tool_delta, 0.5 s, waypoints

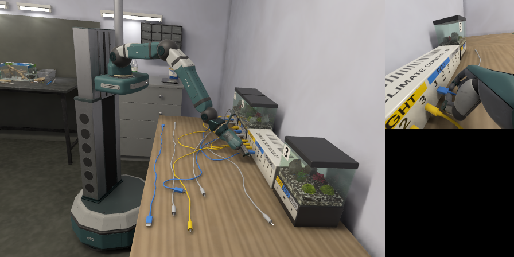R 274 463 970, 74 66 12, 13 4 -99, 3, tips 17 34 106, 18 60 108, 6 45 63. Base. Camera 491, 3 35 94, 100 -8 0

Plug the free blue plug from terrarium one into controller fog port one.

R504501505500500500497t502510495i502490494m500500500 B500500500
